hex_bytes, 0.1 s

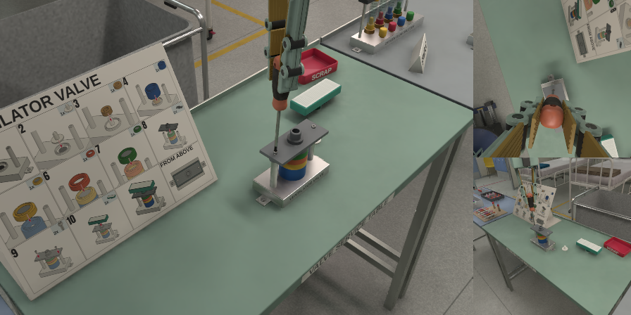R 77 446 730, 0 100 0, -36 0 93, 31. Camera 736, 0 66 75, 100 0 0

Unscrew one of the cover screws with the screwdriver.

7FE806800801803606FFF
